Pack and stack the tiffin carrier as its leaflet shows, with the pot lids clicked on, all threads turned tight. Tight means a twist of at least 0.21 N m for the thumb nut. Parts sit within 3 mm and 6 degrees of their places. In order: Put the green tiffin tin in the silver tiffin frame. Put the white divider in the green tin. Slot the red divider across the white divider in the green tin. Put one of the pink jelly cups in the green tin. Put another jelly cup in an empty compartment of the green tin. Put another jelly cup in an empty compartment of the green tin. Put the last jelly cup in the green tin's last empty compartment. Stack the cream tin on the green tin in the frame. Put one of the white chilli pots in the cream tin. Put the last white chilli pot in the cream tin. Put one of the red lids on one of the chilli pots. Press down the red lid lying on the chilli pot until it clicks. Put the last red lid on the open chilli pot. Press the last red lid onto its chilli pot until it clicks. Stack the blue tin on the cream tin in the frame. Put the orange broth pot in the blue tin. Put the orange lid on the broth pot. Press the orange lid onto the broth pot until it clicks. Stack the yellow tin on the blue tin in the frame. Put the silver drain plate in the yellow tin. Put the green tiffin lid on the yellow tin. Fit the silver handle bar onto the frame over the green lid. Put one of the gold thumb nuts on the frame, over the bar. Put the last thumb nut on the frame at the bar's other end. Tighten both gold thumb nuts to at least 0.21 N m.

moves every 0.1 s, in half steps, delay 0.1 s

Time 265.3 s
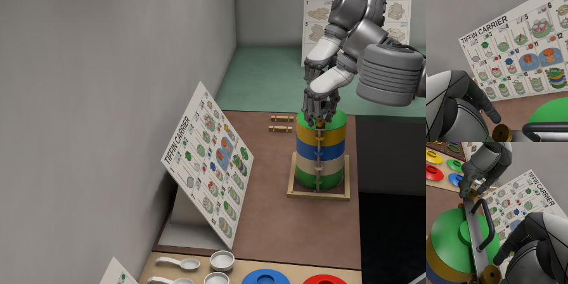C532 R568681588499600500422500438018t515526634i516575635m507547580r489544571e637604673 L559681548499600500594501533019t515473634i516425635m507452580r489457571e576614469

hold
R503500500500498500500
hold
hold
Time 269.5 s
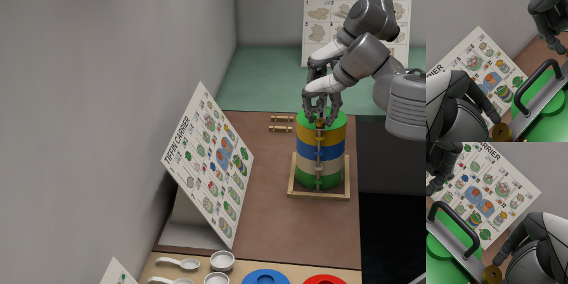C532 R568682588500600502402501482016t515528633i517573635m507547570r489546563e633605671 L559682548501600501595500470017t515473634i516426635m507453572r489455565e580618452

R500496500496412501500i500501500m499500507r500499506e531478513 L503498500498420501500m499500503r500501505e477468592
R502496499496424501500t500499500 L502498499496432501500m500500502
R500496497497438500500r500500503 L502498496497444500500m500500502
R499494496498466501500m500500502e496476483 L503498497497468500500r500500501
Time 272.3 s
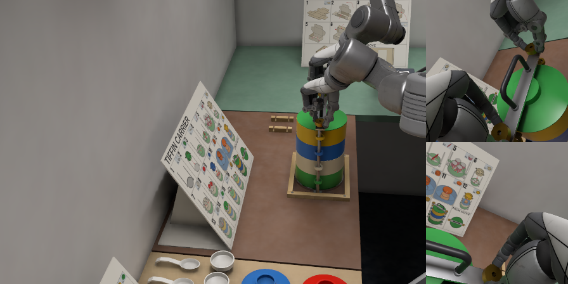C532 R569682588499600499426500567009t516533634i516569635m507547569r489545561e616599648 L560682548499600499543499410010t516468634i517432635m507452568r489454561e587613440

R502498499504562499500t502526491m500501499 L498498501503556500500t501477492
R502498499502526499500t502526491m500501499 Lt501477492i504525490
Rt502525491 Lt502476492
Rt502525491 Lt501476492
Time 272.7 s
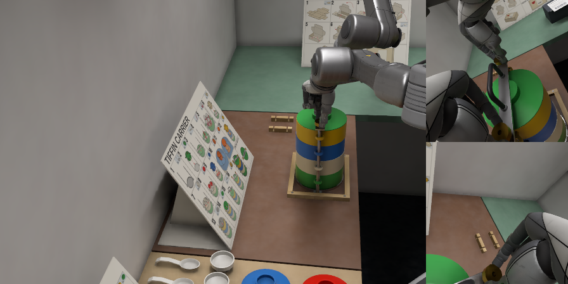C532 R568682588499600500455500589010t516533634i516569635m507549568r489546560e613599641 L559682548500600500511500401010t516468634i516432635m507452568r489454560e587612441

Rt502525491 Lt501476492i504524491
Rt501522493i503480493 Lt501479493i504521492
R500498500t500509498i501491498 L500498500t500491498i501509498
R500498503t500499500i500501500 L501496502t500501500i500499500
hold
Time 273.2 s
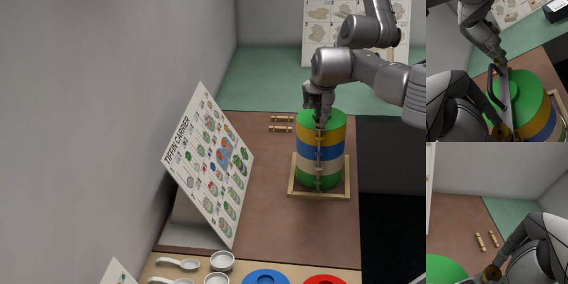C532 R568682588500600500454500589011t515532634i516569635m507549568r489546560e613599641 L559682548500600500512500401011t515469634i517431635m507452568r489454560e587612441

R501498502500498500500i500501500 Lt500501500
R501498502500470500500t500500499i500501500 L500498500500474500500i500500499
R503498500500432500500t500499500i500502500e525506549 L503498500500442500500t500502500i500498500e500518490
R507498502500408500500t500498500i500503500 L507498502500420500500t499503500i500497500
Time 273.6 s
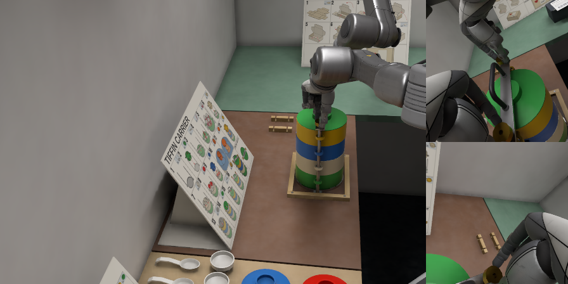C532 R568682588500600500441500581014t515529634i516571635m507549568r489546560e615599646 L559682547500600500525500403014t515471634i516429635m507452568r489454560e588613439

R505498503500396500500t500498500 L506498501500408500500i500497500
R504500505498390501500i500501500m500500501r500500501e563530599 L503500503501404502500i500498500m500500501r500500501
R503500503498388501500t500498500m500499506r500498505 L501500504500402503500m500501506r500502505
R503500503497386500500i500501500r500497507 L503498503498400501500r500501506
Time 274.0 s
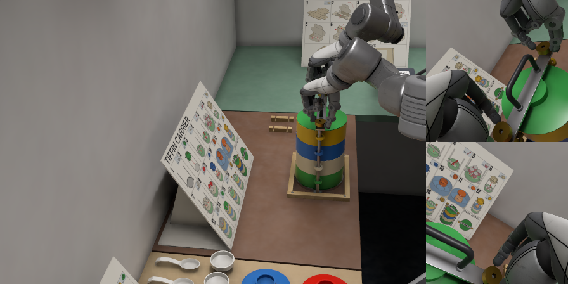C532 R568681588500600501402500517018t515527634i516574635m507549568r489546560e627603664 L559682547501600501580500439018t515473634i516426635m507452568r489454561e583617445

R504500505497386500500m500500506r500497507e562508560 L504498502498402501500i500499500m500500506r500501506
R503498503497396500500m500500502r500499506 L503498500498410501500m500500503r500501506
R503496500496414501500m500500502r500500504e524464501 L503498497497426503500e479476582
R500496497496430501500m500500502 L502498499497438503500m499500502r500501503
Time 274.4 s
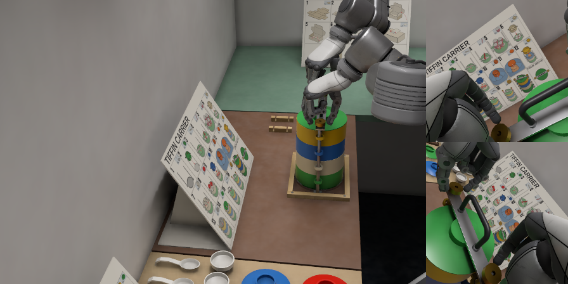C532 R569682588501600502418502442019t515526634i516575635m507548574r489543569e637601671 L559682548500600501600500503019t515473634i516425635m507453575r489456569e577615461

R500496497497440500500r500500502e495472481 L503498497497446500500m499500502e490482563
R500496497498462501500m500500502r500500501 L502498499497464500500m500500502r500500501
R500496497498484501500m500500502 Lm500500502
Rm500500502 Lm500500502
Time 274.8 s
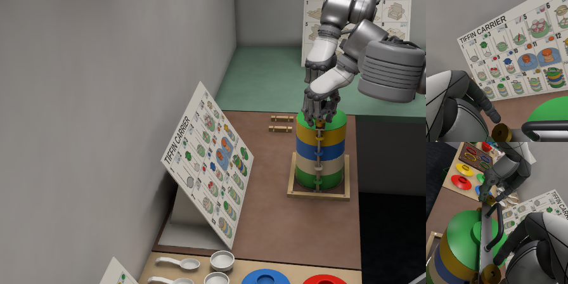C532 R568682588499600500444500417019t515526634i516575635m507548576r489543571e637597669 L559682548500600500594500535019t515474634i516425635m507453577r489456571e576612470

R503498497m500500502 L504498499500500500500m500500502
Rm500500502 Lm500500502
L503498497
Rm500500502
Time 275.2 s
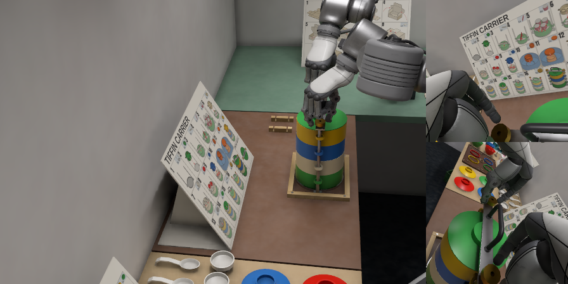C532 R568681588500600500444500417019t515526634i516575635m507547579r489543571e637597669 L559682548500600500594500535019t515474634i516425635m507453580r489456571e576612470

R503498497
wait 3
R502500496t501503500i500498500 Lt501497500i500502500
Rt501505500i500496500 L500498497t501495500i500504500
R503500497
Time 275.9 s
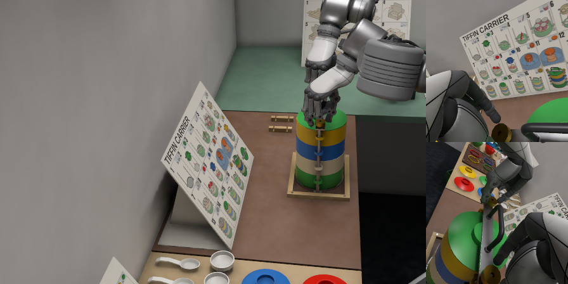C532 R568682588500600500444500417017t515527634i516574635m507547580r489543571e637597669 L559681548500600500594500535017t515472634i517425635m507453580r489456571e576612470

Rt500501500i500496500 L503500497t500501500i500504500
Rt500499500i500496500 Li500504500
Ri500496500 Lt500501500i500504500
Ri500496500 Lt500495499i500503499
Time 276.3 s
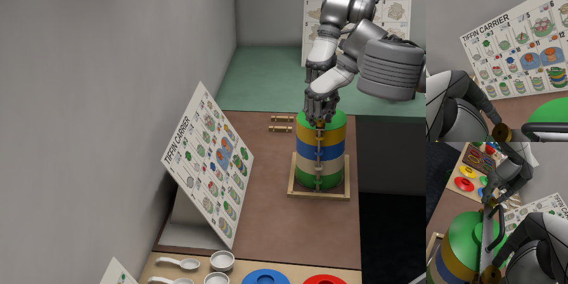C532 R568682588500600500444500417014t515529634i516570635m507547580r489543571e637597669 L559682548500600500594500535015t515472634i517429635m507453580r489456571e576612469

R503498497500504500500t501507499i501495499m499500499 L502498499500504500500t501485496i501512496m500500498r500500498
R504500499502526499500t501517496i502487496m500500497r500500497e500506503 L503498500500522500500t502476493i503520493m500500496r500500497
R506500501502550499500t503525492i504478491m500500496 L504498499500544500500t503474492i504523492r500500497
R504500499500562500500t502525491i504476490r500500497 L503498497500554500500t502475492m500500497r500500497
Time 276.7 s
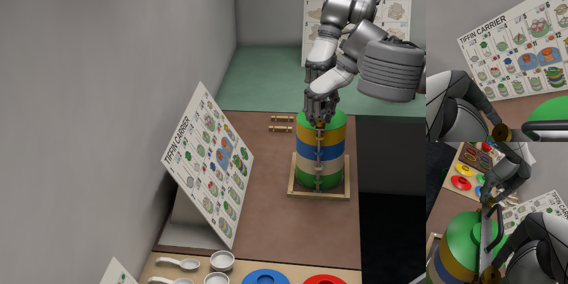C532 R568682588500600501434501425011t515531634i517568635m507548579r489543570e637598670 L559682548500600500597500524011t515469634i516431635m507453577r489456569e577613465

R503502497498576501500t502525492i504475490m500500497r500500497 L503500497500566500500t502476492i504523491m500500497r500500497
R503500497500594503500t502525492m500500497r500500497 L502500499502582499500t502476492m500500497r500500497e525516417
R503500497500608503500t502525492m500500497r500500497 L500500497503594500500t502477492i503524491m500500497r500500497
R502500496500612500500t502525492m500500497r500501497e434492435 L502500496503598500500t502477492i503523491m500500497r500499497
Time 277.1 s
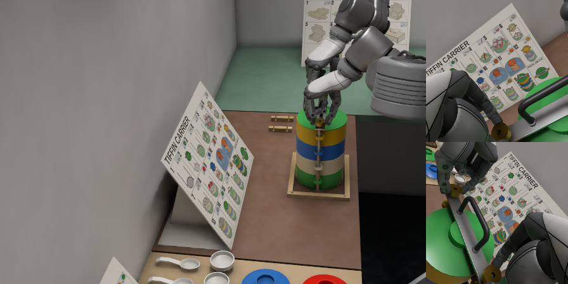C532 R568682588500600500406501467010t515531634i517567635m507548575r489543566e634603670 L559682548500600499598499480010t516468634i518432635m507453574r489456566e580615454

R502500496500612500500t502525492i504476491m500500497r500501497 L502500496503598500500t502477492m500500497r500499497
R502500496503612500500t502525492m500500497r500501497e429474398 L502500496502598499500t502477492m500500497r500499497e530488455
R502500496503610500500t502525492m500500497r500501497 L500498497502596499500t502477492m500499497
R502500496503602500500t502526491m500500497e446482402 L499500498503588497500t501478492i504524491r500499498
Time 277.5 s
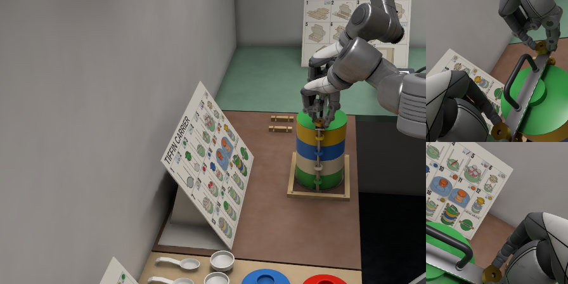C532 R569682588500600499417501556010t515531634i516567635m507548571r489544562e618599650 L560682548500600498552499415009t516468633i517431635m507453570r489455562e587613440

R503500497504586499500t502525491m500501497r500501499 L499498498504574499500t501478492
R503498497504552499500t502525491r500502499 L500498500503544500500t501477492m500499499r499498499
R500500497502518499500t502524491 Lt501478493
R502500499t502524492 Lt501477492
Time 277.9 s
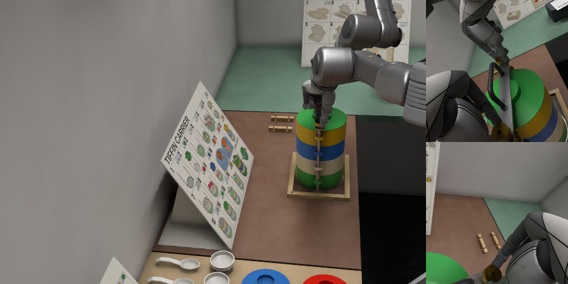C532 R568682588499600500454500589010t516532634i516568635m507549568r489546560e613597640 L559682547499600500511500401010t516468633i516431635m507451568r489453560e588611441

Rt502523492 Lt501477492
Rt502524492 Lt501477492
Rt501523493i504476491 Lt501478493i504522492
Rt501511497i502488496 L501498502t500489497i502511497
R501498502t500499500i500499500 L501496502t500501500i500501500
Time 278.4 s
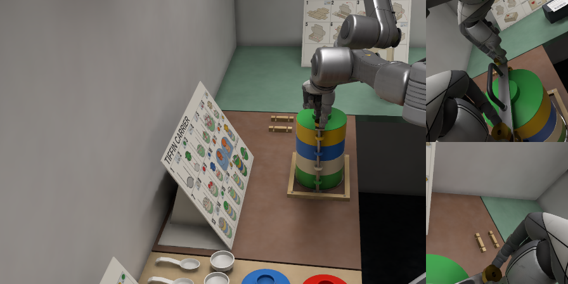C532 R568682588500600500454500589010t516532634i516568635m507549568r489547560e613597640 L559682547500600500512500401011t516468634i517431635m507451568r488453560e587611441

Ri500501500 Li500499500
hold
R502498499500476500500t500500499i500501500 L500498500500480500500t500500499i500499500
R503498500500440500500t500499500i500501500 L503500500500448500500t500501500i500499500
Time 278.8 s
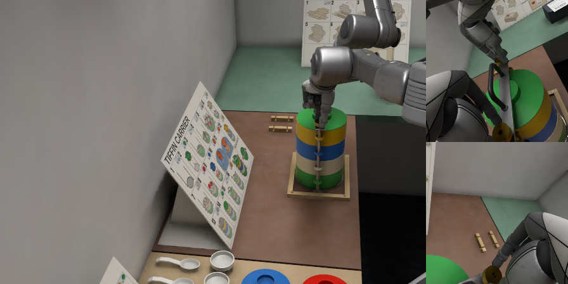C532 R568682588500600500454500589014t515530634i516570636m507549568r489547560e613597640 L559682548500600500512500401014t515470634i517429635m507451568r488453560e587611441

R504500502500412500500t499496500i500505500m500500501r500499501e536514572 L507500502500424500500t500503500i500498500e495534491
R505498503500398500500t499496500m500499505r500498505 L507498502500410500500
R504498502498390501500m500499506r500497507 L504498502500404500500t500501500
R504500502497388500500t500499500i500501500m499500506r500497507e567532600 L503498503501402502500t500501500m500501505r500502504
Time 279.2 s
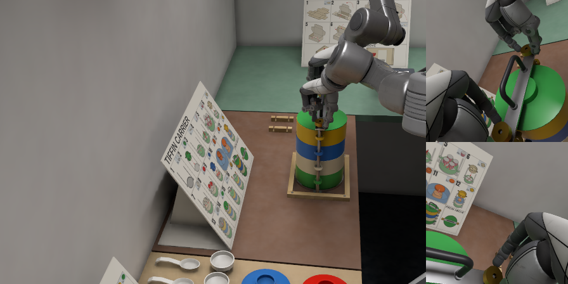C532 R568681588500600501409500541019t515526634i516575636m507548570r489545563e623601659 L559682547501600500565499424017t515472634i517427635m507451568r488453560e585616441

R504500505497388500500t500501500m499500507r500499506 L501500504500402503500i500499500m500502508r500501505
R503498503497386500500m500500502r500500504e563512564 L503498503498402501500m500502508r501501506
R503498503497392500500m500500502r500500503 L503498500498408501500t500501501m500501507r501501506
R503496500496412501500m500500502e528468506 L504498499496424501500m500501503e477474586
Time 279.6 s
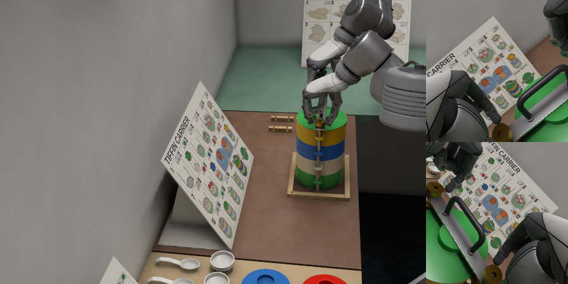C532 R569682588501600502408502460019t515526634i516575636m507548576r489544570e636603671 L559682548501600502599500486017t515473634i517426635m507453575r489454566e579616456

R500496497496430501500 L503498497496438501500m500500502r500502504
R499494498497438500500 L503498497497444500500i499499500m499499502r500501503e488480564
R499496498498456501500m500500502 L503500497497460500500
R499496496498480501500 L503498497497482500500
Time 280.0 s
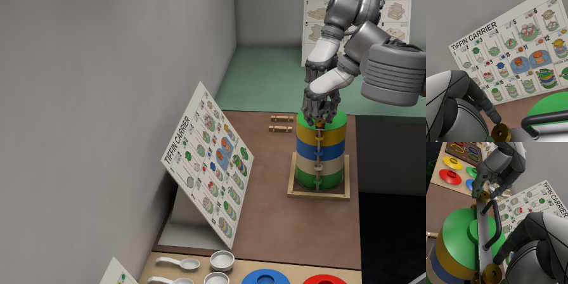C532 R568682588500600500440500420019t515527634i516575636m507547579r489543571e637595668 L559682548500600501595500531018t515474634i516425635m507453579r489456571e576612469

L502498499m500500501
Li500501500
Rt500499501i500499500 Lt500499500i500500501
R506498498t501503501i500495500 L503498497t501495500i500503500
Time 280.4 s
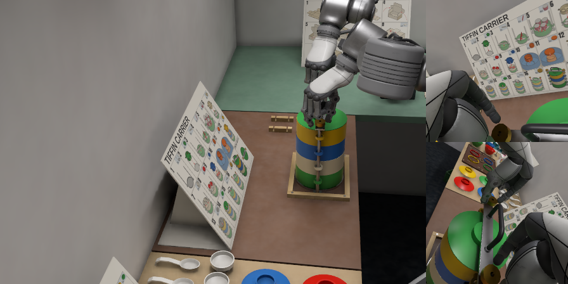C532 R568682588500600500444500417018t515527634i516575636m507547580r489543571e637595668 L559682548500600500594500535019t515474634i516424635m507453580r489456571e576611470

R506496498t501504500i500494500 L503496497t501494500i500506500
Rt501506500i500494500 Li500507500
R503500497t501506500i500494500 L502500499t500500499i500506500
Rt501506498i501493498 Lt500497499i500502499
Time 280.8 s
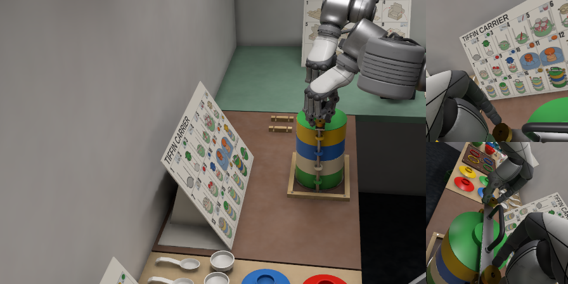C532 R569681588500600500444500417014t515529635i516571636m507547580r489543571e637595668 L559681548500600500594500535013t515470635i516428636m507453580r489456571e576611469

Rt501515495i502484495m500500497r500501497 Lt501487497i501511497m500500499r500500499
Rt502525491i504476490r500500497 Lt502477493i503519493m500500496r500500497
Rt502526491i504475490m500500496r500500497 Lt503471491i504525491
R502500499500516500500t502526491m500500497r500500497e498504501 L503498497500512500500t503472491m500500497r500500497
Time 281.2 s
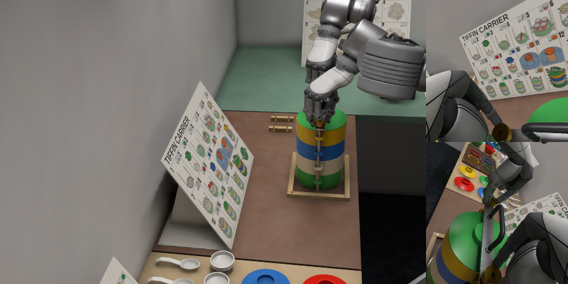C532 R569682588500600500444500417011t515530634i516569635m507547578r489544569e637595668 L559682548500600500594500535012t515470634i516431635m507453579r489456570e576611470

R504500499502540499500t502526491m500500497r500500497e500520513 L502498499500534500500t503473491m500500497r500500497
R506500498500554500500t502526491i504476491m500500497r500500497 L502500499501548502500t502473491m500500497r500500497
R506500498498562501500t502525491m500500497r500501497 L503500497501556502500t502474491m500500497r500500497
R503500497500580500500t502526491m500500497r500501497 L503500497500570500500t502474491m500500497r500499497
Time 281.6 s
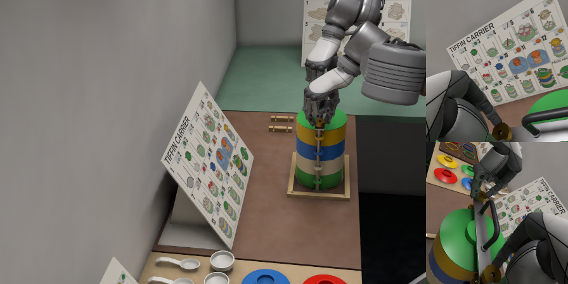C532 R569682588501600501426501433011t515531634i516568635m507548574r489544566e638598670 L559682548500600500599500514010t515468634i516431635m507453574r489456566e577612464

R503500497500600500500t502525492m500500497r500501497e458518475 L503500497500586500500t502474491m500500497r500499497e528516415
R503500495500610503500t502525492m500500497r500501497 L503500497502596499500t502474491m500500497r500499497
R502500496501612502500t502525492m500500497e431484422 L502500496502600499500t502474491m500500497
R502500496501612502500t502525492m500501497r500501499 L502500496502600499500t502475491m500499497r500499498
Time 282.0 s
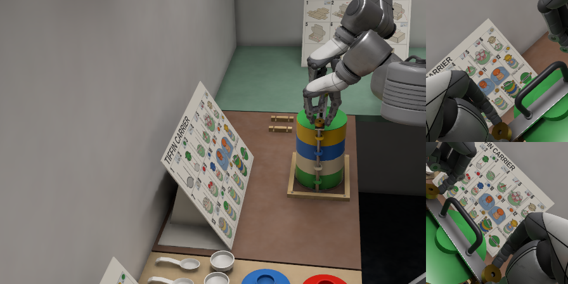C532 R569682588500600499400500505010t515532634i516568635m507548570r489545561e627601663 L559682548500600499585499448010t516468634i516430635m507453570r489455562e584615444

R502500496503612500500t502525491r500501499e431472394 L503500497503598497500t502475491e526484463
R502500499503608500500t502525491 L502500499504592499500t502475491m500499499r499499499
R502500499503600500500t502525491 L502500499503584500500t502475491
R503498497503574500500t502525491e466492430 L501500502502562499500t502475491
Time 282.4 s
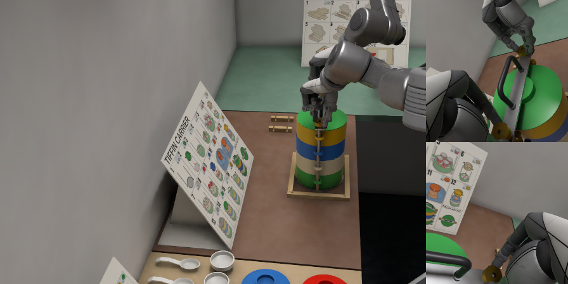C532 R569682588499600499434500576010t515532634i516568635m507549568r489546560e615597644 L559682547499600499532500405010t516467634i516430635m507452568r489454560e588611440

R503498497503536497500t501525492 L501498502502532499500t502476492r500499500
R502498499502510499500t501524492 Lt502475491
Rt501524492 Lt502475491i505525490
Rt501524492 Lt502475491
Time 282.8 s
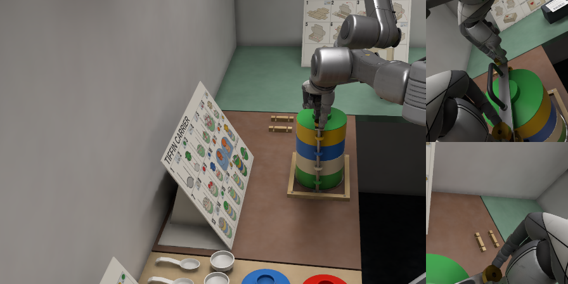C532 R569682588500600500455500589010t515532634i516568635m507549568r489546560e614595639 L559682547499600500511500401010t516468634i516431635m507452568r489453560e588611441

Rt501525492 L503500500t501475491
Rt501519494i503482494 Lt501481494i501519493
Rt500507498i501494498 L504498502t500493498i499506498
R503498500t500499500i500501500 Lt500501500i499499500
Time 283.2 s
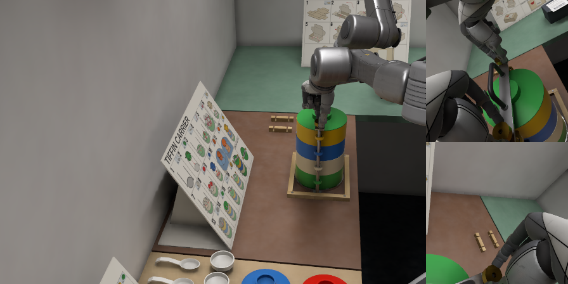C532 R569682588500600500455500589011t515532634i516568635m507549568r489546560e614595639 L559682548500600500511500401010t516468634i519431635m507452568r489453560e587611441

hold
R501498502500496500500t500499500 L503498500500494500500i500499500
R503498500500468500500t500499500i500500499 L503498500500468500500t500501500i500499500
R504498502500438500500t500497500i500502500 L503498500499438498500t500502500i500497500e500516490
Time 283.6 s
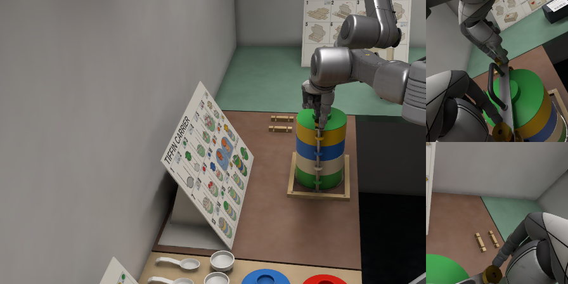C532 R568682588500600500454500589014t515530634i516571635m507549568r489546560e614595639 L559682547500600500512500401014t515470634i518429636m507452568r489453560e588611441

R504498502500420500500t499496500i500503500 L507498502500420500500t499504500i500496500
R504498502500408500500t499496499i500503500e543522584 L504498502500406503500i500497500m500500501
R504500502498400501500t500498500i500502500m500499504r500499503 L503500503500398503500i499499500m500501506r500502505
R503500503497396500500m500498507r500498506e562528591 L501498504501396502500m500502508r500501505
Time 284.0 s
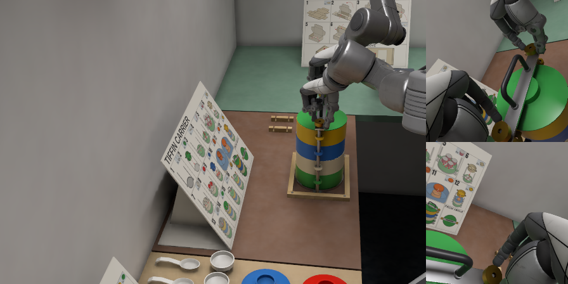C532 R569682588500600501410500543019t515526634i516574635m507549568r489546560e623600657 L559682547501600500570499429019t515473634i518425636m507452568r489453560e585615443

R503500503497398500500t500501500m500498508r500498508 L501498504501398502500i499501500m500502508r500501506
R503498503497398500500t500501500m500499507r500498507 L503498503498396501500i499500500m500500506r500501506
R503496503497400500500m500500502r500499505e551504546 L503498500496400501500m500499504e467472608
R501498502497408500500m500500502 L503498500496410501500m500500502r501502504e477468601
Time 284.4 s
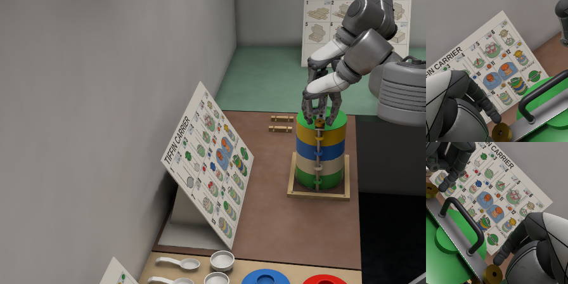C532 R569682588501600502405501469018t515526634i516575635m507546577r489543569e635602670 L559682548501600502600499497018t515474634i517425636m507454578r489455568e578613460

R502496499496420501500m499500502r500500502e518454488 L503498497496418501500m500500502
R499494496496450501500 L503498497497448500500
R499494496497480503500m500500502 L502496496498480501500
Rm500501502 L502498496
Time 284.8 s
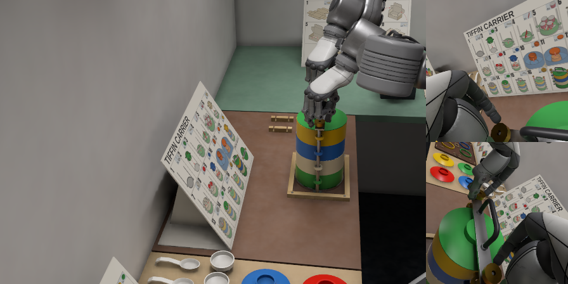C532 R569682588500600500430500429018t515526634i516575635m506546578r489543571e638595669 L559682548500600501590500543018t515474634i517425636m507453580r490457571e576611472

L503500497497500500500
hold
Lt500499500i500502500
R500498497500504500500t501504500i500496500 L502498499500502500500t501495500i500505500
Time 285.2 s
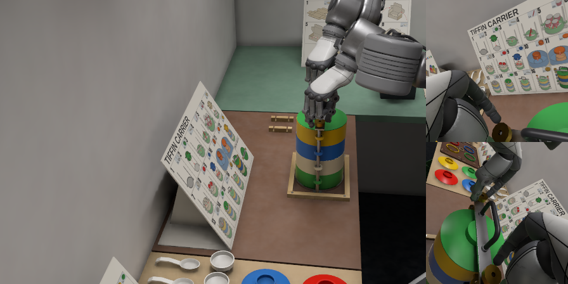C532 R569682588499600500430500428018t515526634i516575635m507547580r489543571e638596669 L559682548500600500590500544018t515474634i517425636m507453580r490457571e576610472

R500496497500506500500 L502496499500504500500i500505500
Ri500496500 L502498499500504500500t501496500i500506500
R503500497t500500501i500496500 Lt500501500i500506500
Rt500498500i500496500 Lt500500499i500502500
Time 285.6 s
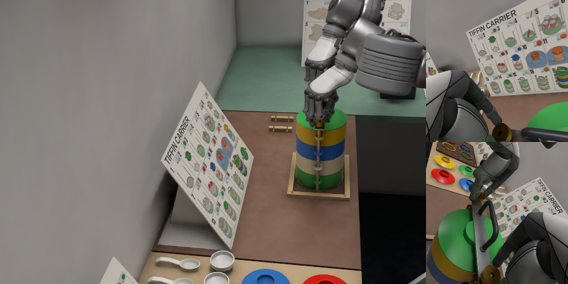C532 R568681588499600500428500430014t515529634i517571635m507547580r489543571e638596669 L559682548500600500591500542012t515470634i517430636m507453580r490457571e576610472

Rt500499500i500499500 Lt501491498i501509497m500500499r500500499
Rt501509498i501492498m500500499r500500499 Lt502480495i503518494m500500497r500500497
R504500499502504499500t502520495i503483494m500500497r500500497 L503500497500504500500t503473491i504524490m500500496
R504502499502536499500t503526492i504476491m500500496e489536512 L503500500500536500500t502474492r500500497
